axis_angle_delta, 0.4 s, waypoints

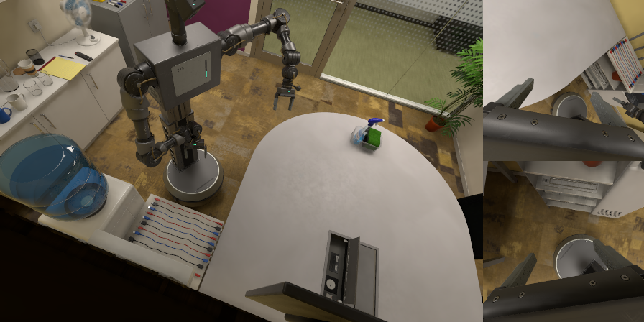R 223 -87 856, 28 -22 -93, -61 -79 0, 110. L 410 452 1121, 40 -41 -82, -35 -89 28, 110. Base. Camera 921 -500 2128, -32 42 -85, 67 74 11

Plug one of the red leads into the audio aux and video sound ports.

right position: 0.0 0.0 0.0
left position: -1.9 -2.3 -15.3; rotation: 0.10 0.20 0.97 30.4
base: 0.0 0.0 0.0
